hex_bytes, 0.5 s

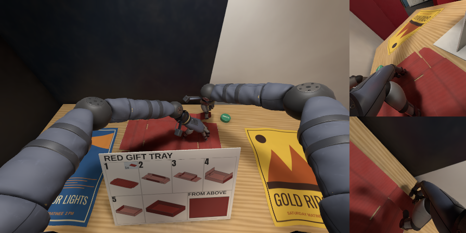R 174 585 524, 20 96 -22, 4 21 98, 24, tips 16 20 106, 16 74 108, 6 43 74, -10 40 66, -21 39 60. L 108 624 399, 2 100 1, -100 2 5, 96, tips 15 12 123, 21 -106 124, 5 -107 125, -13 -107 122, -28 -104 102. Base. Head 0 49. Camera 1440, 0 75 66, 100 0 0

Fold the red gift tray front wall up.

8007137FA71B805820CB080080080080080080080080080080080080080080080080080080080080080016780A7ED8098008008007F2808801800800800800800800800800800800800
